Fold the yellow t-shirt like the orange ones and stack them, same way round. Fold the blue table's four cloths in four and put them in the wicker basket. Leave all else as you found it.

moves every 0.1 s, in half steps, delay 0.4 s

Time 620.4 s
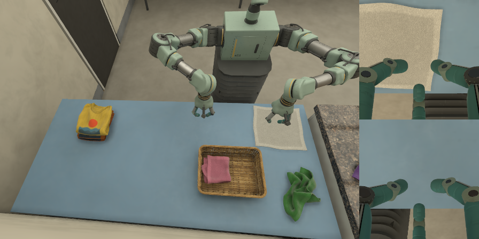C560 R516719385500600500418500558037t500474646i523513646m477513646e468647435 L605717369500600500409500459038t500527646i523487647m477486647e669657398

B480553500
B483545500
B487535499
B491524499
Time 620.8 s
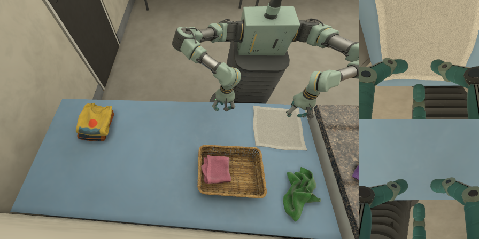C560 R543719393500600500419500558037t500474646i523513646m477513646e495647443 L631717377500600500409500459038t500527646i523487647m477486647e696657405

B495513500
hold
hold
hold
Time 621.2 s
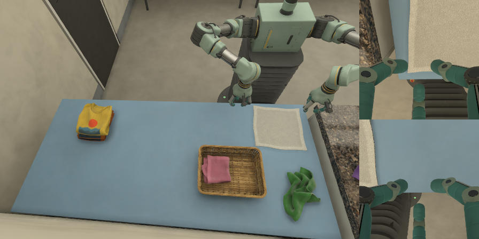C560 R563719398499600500419499558037t500474646i523513646m477513646e514647448 L651717382500600499409500459038t500527646i523487647m477486647e715657410

hold
hold
hold
hold
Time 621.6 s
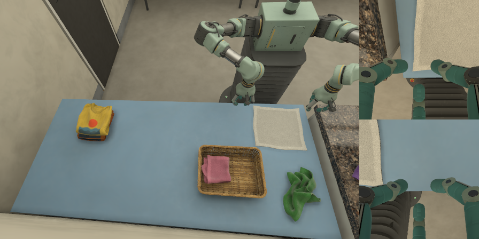C560 R565719399500600500419500558037t500474646i523513646m477513646e518647449 L654717383500600500409500459038t500527646i523487647m477486647e718657411

hold
R502498499 L500498500
R517498483 L498498488
R533498464 L495500474
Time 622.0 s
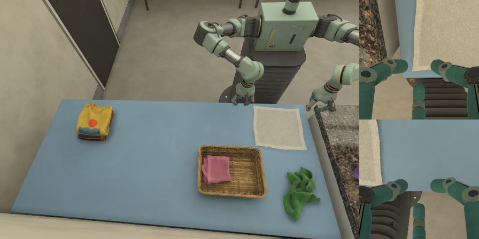C560 R565719399500600500419500558037t500474646i523513646m477513646e518647449 L654717383500600499409500459038t500527646i523487647m477486647e718657411

R553500442 L491504459
R564504425 L490508446
R572510413 L487512437
R576514405 L485516431500498500500
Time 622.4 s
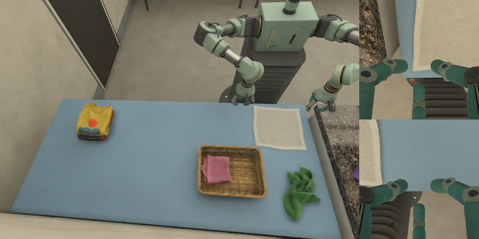C560 R565719399500600500419500558037t500474646i523513646m477513646e518647449 L654717383500600499409500459038t500527646i523487647m477486647e718657411

R575518404 L483522427
R570522403 L485526425
R562524404 L485530427
R555528407 L486534428
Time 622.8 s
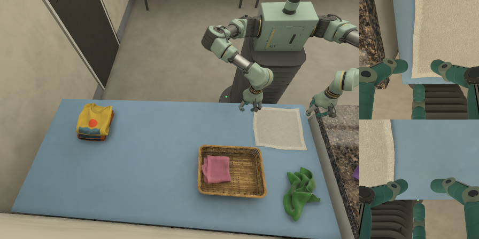C560 R573720389500600500419499558037t500474646i523513646m477513646e528647439 L652718376500600500409500459038t500527646i523487647m477486647e713658410

R547534414 L485542433
R540542423 L489546438
R532546432 L490550446
R524546440 L492548452
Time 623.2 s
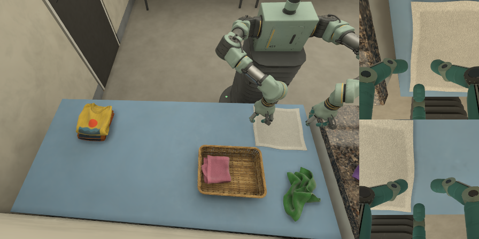C560 R585724372500600501419499558037t500474646i523513646m477513646e544652427 L649722363500600500409500458038t500527646i523487647m477486647e704661407

R518540451497498499500 L494544462
R512534463 L495538470
R507522478 L497524482
L499512492
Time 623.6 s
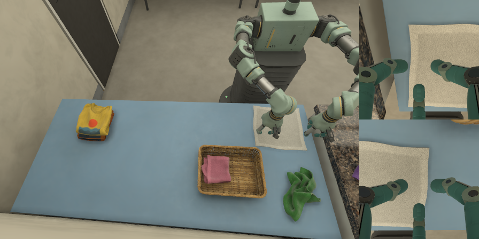C560 R592730358500600501419499558037t500473646i523513646m477513646e559660419 L647729352500600500409500458038t500527646i523487647m477486647e694667404

hold
hold
hold
hold
